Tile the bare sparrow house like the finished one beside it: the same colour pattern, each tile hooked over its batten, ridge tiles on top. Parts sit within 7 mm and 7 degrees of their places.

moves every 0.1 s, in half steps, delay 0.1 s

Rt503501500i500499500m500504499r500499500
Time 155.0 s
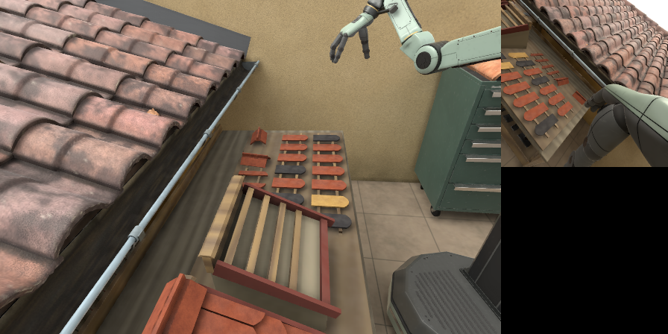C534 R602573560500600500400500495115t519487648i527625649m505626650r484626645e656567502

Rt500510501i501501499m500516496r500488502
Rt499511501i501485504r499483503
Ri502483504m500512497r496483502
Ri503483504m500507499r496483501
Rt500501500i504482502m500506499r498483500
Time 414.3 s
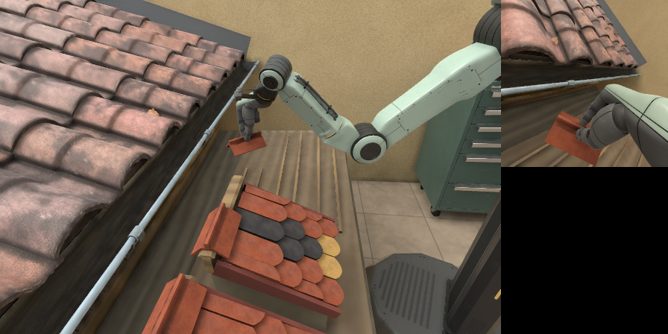C534 R485599452483598496455496589000t519544649i522568651m508554576r487552567e575603429

R492464422500462498500
R492464420498462500500t504514496
R491464418498462500500
R490466414500464500500
R489470410500464500500
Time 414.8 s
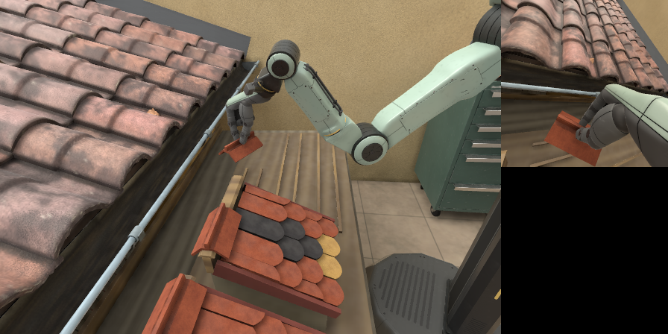C534 R483590431486599491429497570000t519544649i522568651m508554576r487552567e572600423

R491470406498462500500
R489472400498462500500
R488476396498464500500
R490484396500468498500
R490498396500472500500
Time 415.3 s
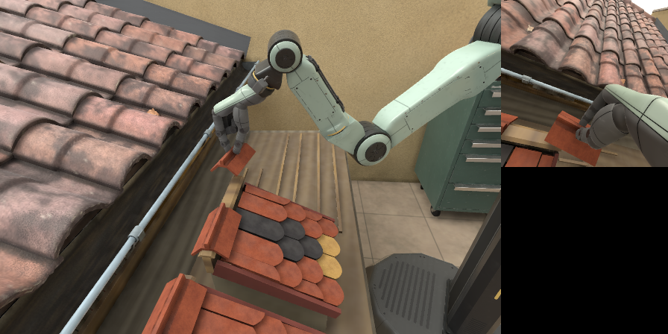C534 R479583404491599487409497542000t519544649i522568651m508554576r487552567e569595414

R490512402498478500500
R493530434498484500500
R496538466498490500500
R500530490498496500500
hold
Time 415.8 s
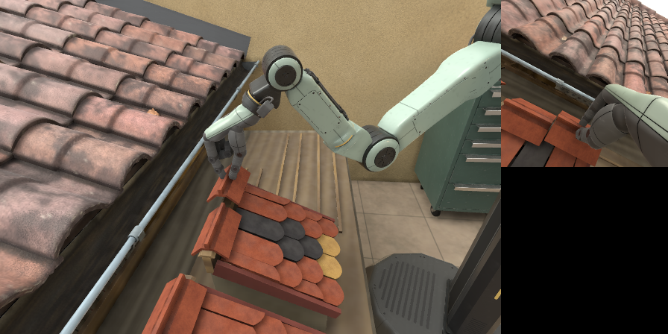C534 R477589385494599486404498526000t520544649i522568651m508554576r487552567e570594406

hold
hold
R500510502498498499500
R499522504495496497500
R499524504495496497500
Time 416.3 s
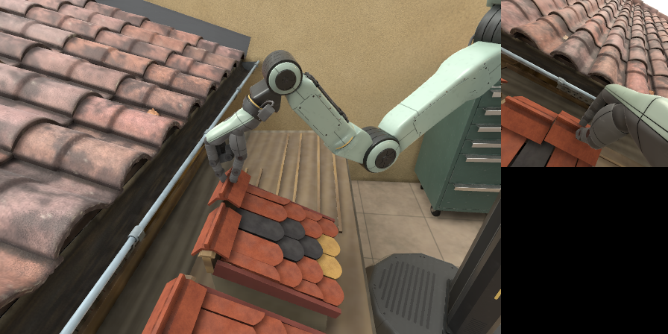C534 R477592385495599484403499525000t520544649i522568651m508554576r487552567e571596408

R500520502
R502518500
R501514498
hold
hold
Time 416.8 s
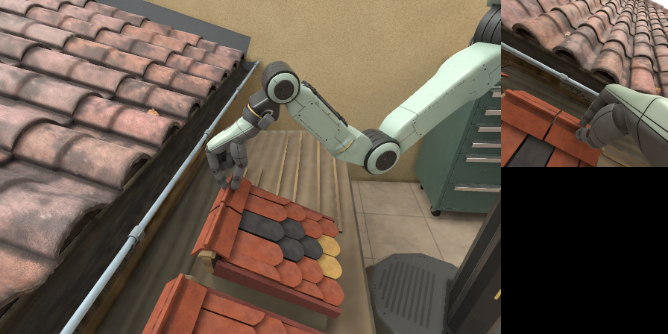C534 R477597385495598482403500524000t520544649i522568651m508554576r487552567e573598409

hold
R500502500t502507498i501493498
Rt499500500i500500501
Rt500499500i500501500
hold
Rt501499500i500501499
hold
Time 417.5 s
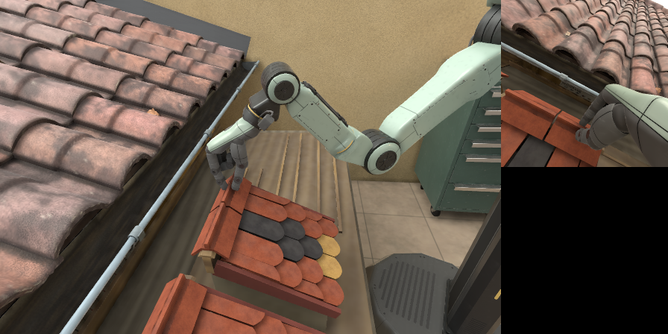C534 R477597385495598482403500524000t519542649i522569651m508554576r487552567e573598408

Rt500495500i499505500m500500501r500500501
Rt500491499i499508499m500500502r500498505
Rt500491499m500499508r500499506
Rt500495500m500499506r500499506
Rt500499500i500502500m500499509r500499506
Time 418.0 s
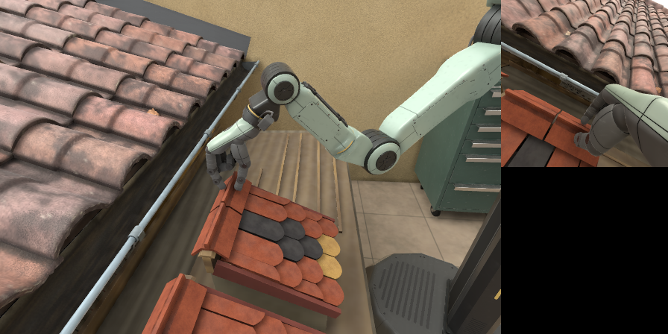C534 R477597385495598482403500524012t519534648i521577650m508553580r487551572e573598408

Rt500501500m500500506r500498505
Rm500500506r500498505
hold
hold
hold
R511480514500498502500t500495500i499505500
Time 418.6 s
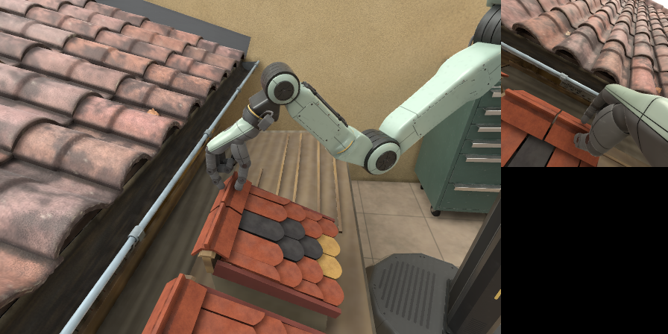C534 R477597385495598482403500524012t519534648i521578650m508553589r487548579e573598408

R526462531503494503500t500492500i499508500
R542464550508490506500t500489500i499511500
R556480565512488509500t500488500i499511500
R564496571515486513500t500488500i499511500
R566508573517484512500t500488500i500511500
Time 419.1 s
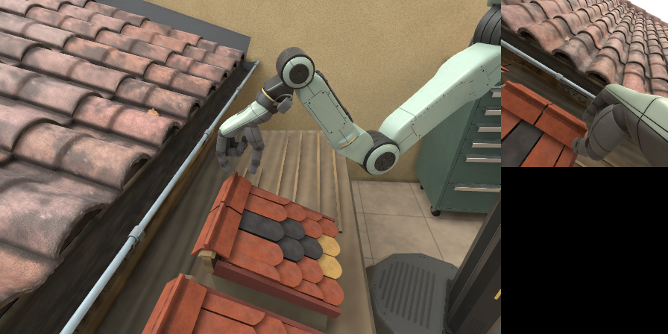C534 R488590397490599489402492516031t519522648i520591650m508553589r487548579e578606415

R564520571517484512500t500488500i500511500
R559526568515486511500t500489500i500511500
R550526556512490507500t500489500i500511500
R537524543507494504500t500489500i500511500
R519516522t500488500i500511500
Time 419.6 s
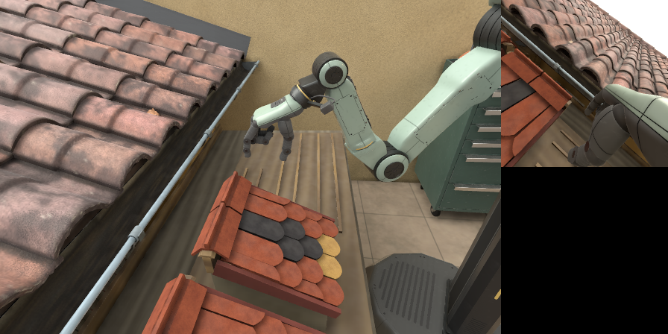C534 R502595413480598499402480503054t519506649i519606650m508553589r487548579e590617422

Rt500488500i500511500
Rt500489499i500511499
Rt500492499
hold
Ri500502499
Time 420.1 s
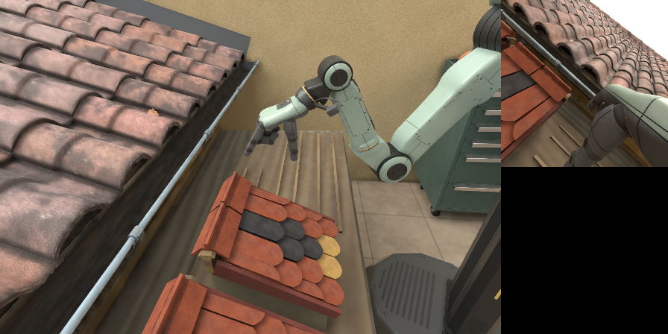C534 R504597416480598500402480501080t519488648i519623649m508553589r487548579e592619424

hold
hold
hold
hold
hold
hold
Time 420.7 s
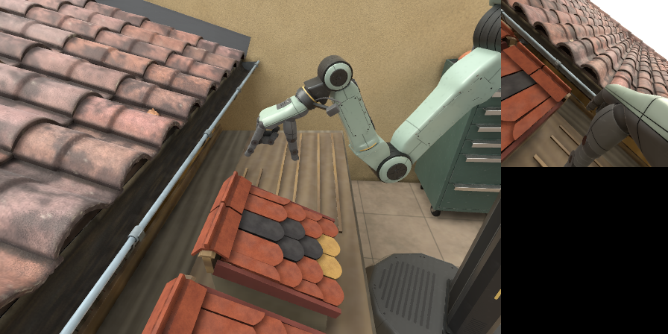C534 R505597416480598500402480501081t519487647i519620650m508553589r487548579e592619424

hold
hold
hold
hold
hold
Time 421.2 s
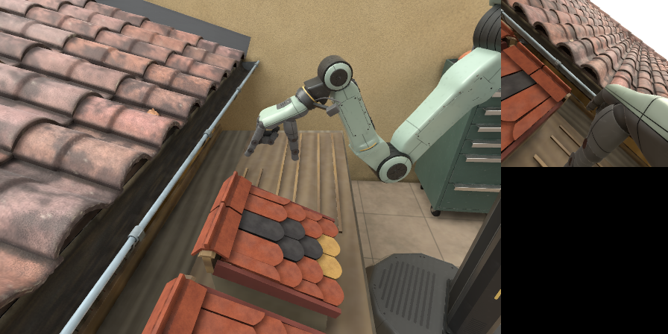C534 R505597416480598500402480501081t519487647i519620650m508553589r487548579e592619424

hold
hold
hold
hold
hold
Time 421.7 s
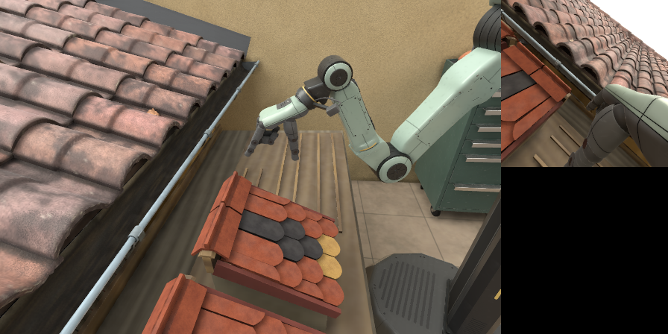C534 R505597416480598500402480501081t519487647i519620650m508553589r487548579e592619424

done
